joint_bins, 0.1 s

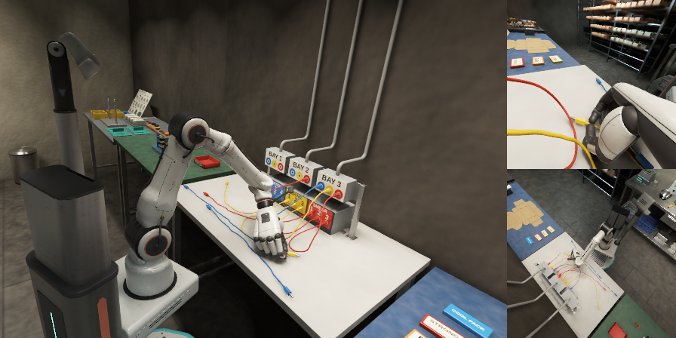R joints 18 16 117 -70 86 150, 425 -322 -2, 16 -44 -88, -93 -36 1, 0, tips 25 54 155, 26 77 157, 9 62 105, -14 57 94, -30 55 85. Torso joints 372. Base. Camera -457 -654 686, 81 47 -35, 52 -85 9

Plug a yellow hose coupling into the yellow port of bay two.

128 125 126 127 132 124 0 128 130 128 128 128 128 128 128 128 128 128 128 128 128 128 128 128 128 128
